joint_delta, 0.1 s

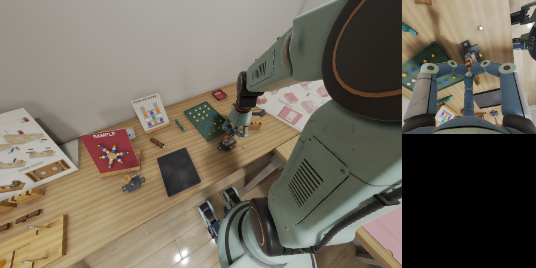R joints 24 -2 128 6 44 -154, 292 -131 103, 0 0 -100, -59 81 0, 9, tips 0 -12 132, 11 6 132, -11 6 132. Torso joints 166. Base. Head -28 55. Camera 44 176 605, 51 -27 -82, -47 -88 0

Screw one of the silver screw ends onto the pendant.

R500500500501500664491t500507496i491495494m509495494
